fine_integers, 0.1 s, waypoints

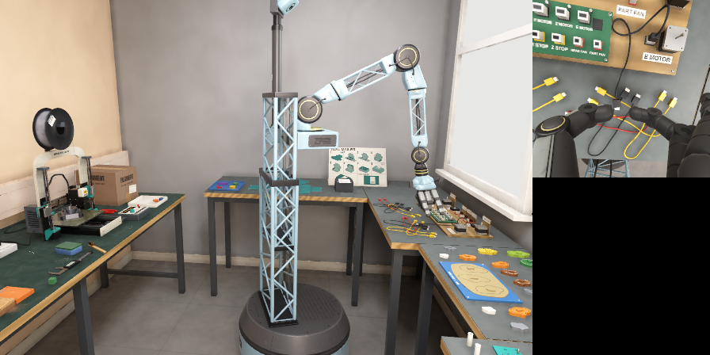R 607 -216 91, 14 -10 -99, -24 -97 6, 23, tips 0 -24 158, 30 124 157, 0 22 160, -30 122 159. Base. Camera -506 -1774 635, 19 96 -21, 98 -19 0
60728,-21647,9068,30316,-3688,2290,2271,0,-2386,15750,3034,12418,15682,0,2215,16013,-3034,12196,15948,0,0,0

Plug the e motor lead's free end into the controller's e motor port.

59154,-20319,4468,31333,-2180,77,2305,0,-2429,15773,3034,12428,15671,0,2243,16006,-3034,12543,15608,66,0,1
